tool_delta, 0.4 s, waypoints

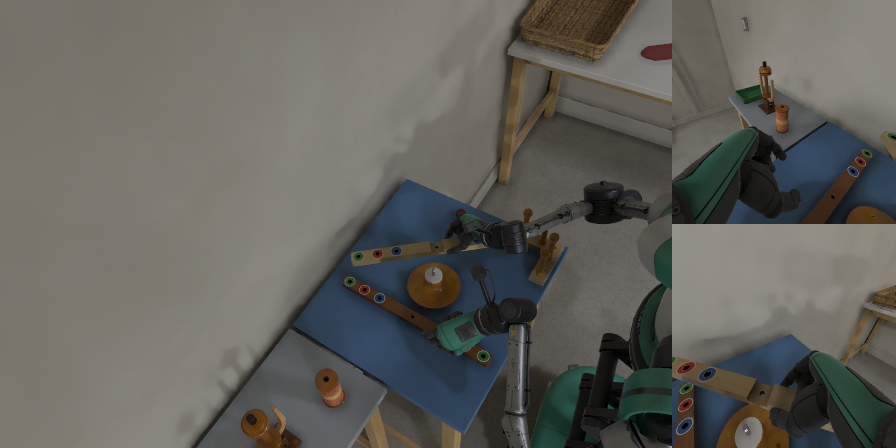R 113 1255 835, -58 81 -3, -6 0 100, 16, tips 15 24 124, 15 66 125, 7 45 63, -10 43 56, -22 41 51. L 53 1212 583, -32 81 49, 84 0 55, 28, tips 15 -17 124, 15 -77 126, 6 -43 74, -10 -40 66, -22 -39 60. Base. Camera 1401, -12 80 59, 99 15 0

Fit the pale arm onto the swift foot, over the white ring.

R508495509520501470485t501514497i502487497m500500500r500499500l501499501 L500500500500500500499t500500500i500500500m500500500r500500500l501500501 B500500500
